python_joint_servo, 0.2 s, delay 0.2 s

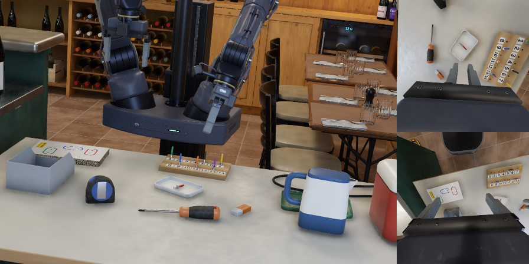R joints -30 29 7 76 -19 88 39, 445 -28 1100, 0 0 -100, 0 100 0, 110. L joints 4 24 -5 93 -6 38 96, 565 274 964, 41 -17 -90, -89 -29 -35, 22. Torso joints 478. Camera 2286 693 1474, -93 -24 -28, -27 96 9
right.servo_j([-0.522, 0.503, 0.124, 1.326, -0.340, 1.534, 0.687])
right.gripper.move(0.110)
left.servo_j([0.073, 0.424, -0.081, 1.624, -0.099, 0.657, 1.680])
left.gripper.move(0.022)
torso.move(0.478)

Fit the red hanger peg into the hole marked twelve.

left.servo_j([0.061, 0.567, -0.112, 1.643, 0.112, 0.381, 2.009])
